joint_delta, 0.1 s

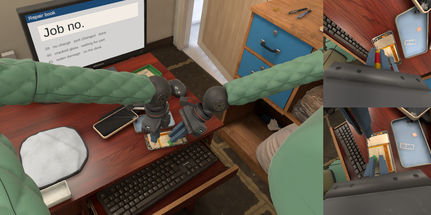R joints 84 65 -115 124 85 -25 -21, 606 -194 21, 19 65 -74, 96 -28 0, 13. L joints 97 13 -116 109 90 -64 -52, 613 -123 58, -2 -1 -100, 56 -83 -1, 13. Torso joints 633. Base. Camera 95 211 824, 58 -40 -71, -53 -85 4

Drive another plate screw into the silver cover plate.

R497496497497493499506501 L498502501503491502780487 B500500500
